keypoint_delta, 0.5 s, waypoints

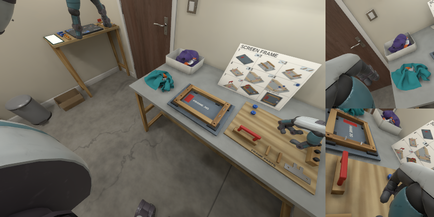R 592 514 231, -1 100 0, -27 -1 96, 16, tips 24 31 133, 26 82 135, 8 54 93. L -270 155 527, 0 100 0, -46 0 -89, 119, tips 21 13 152, 30 -130 154, 6 -130 154. Base. Camera 600, 0 78 62, 100 0 0

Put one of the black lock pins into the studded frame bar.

R610521421492499502510499496t500502501i499501500m500500500 L500500500499500500499500500 B500500500
